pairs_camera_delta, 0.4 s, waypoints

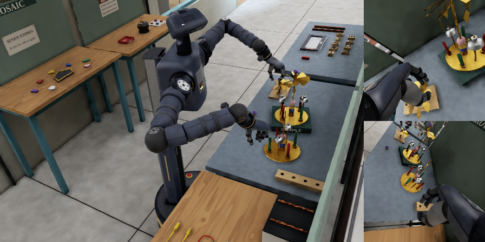R 305 80 1347, 11 81 58, 82 -40 40, 23, tips 15 27 125, 23 66 126, 6 65 125, -10 41 65, -22 39 59. L 540 -242 1854, 11 80 59, -96 -7 28, 23, tips 14 -28 124, 24 -66 125, 6 -66 125, -10 -40 66, -22 -39 59. Base. Camera 1103, -11 -81 -58

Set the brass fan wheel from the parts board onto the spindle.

R: position x=+0 y=+1 z=+0 rotation rx=+0.0 ry=+0.0 rz=+0.1 grip=+1 thumb thumb_x=+0 thumb_y=-1 thumb_z=+0 index index_x=+0 index_y=+0 index_z=+0 middle middle_x=+0 middle_y=+0 middle_z=+0 ring ring_x=+0 ring_y=+0 ring_z=+0 little little_x=+1 little_y=+0 little_z=-1 | L: position x=+46 y=-39 z=+70 rotation rx=-0.4 ry=+0.8 rz=+0.5 grip=-1 index index_x=+0 index_y=+0 index_z=+0 ring ring_x=+0 ring_y=+0 ring_z=+0 little little_x=+0 little_y=+0 little_z=+0 | base forward=+0 left=+0 turn_left=+0.0
